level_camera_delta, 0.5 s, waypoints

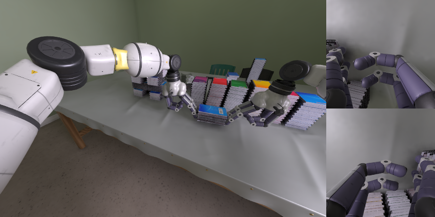R 514 449 506, -15 99 5, -93 -16 32, 62, tips 29 41 157, 29 128 228, -29 129 230, -29 36 172. L 98 448 651, 15 99 -5, -93 16 32, 64, tips 29 -40 152, 29 -130 229, -29 -128 230, -29 -34 156. Camera 474, 0 53 85, 100 0 0

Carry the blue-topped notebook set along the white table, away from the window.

R476502507502501505515i500515492m500515492r500500501 L499503498498501495514t500500500i500486492m500486492r500500501
